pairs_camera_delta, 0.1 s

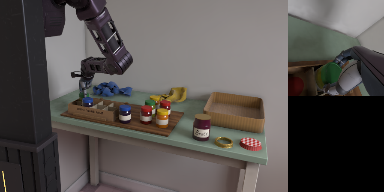R -315 -9 1400, -3 95 32, -40 -30 86, 48, tips 13 7 105, 20 67 105, 5 68 106, -8 34 48, -18 34 43. Base. Camera 1315, 3 -95 -30

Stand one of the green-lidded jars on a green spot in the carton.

position x=+1 y=-5 z=-1 grip=+8 thumb thumb_x=+0 thumb_y=-6 thumb_z=+0 index index_x=+0 index_y=+7 index_z=+0 middle middle_x=-1 middle_y=+8 middle_z=+0 ring ring_x=+0 ring_y=+0 ring_z=+1 little little_x=+0 little_y=+0 little_z=+0 | base forward=+0 left=+0 turn_left=+0.0
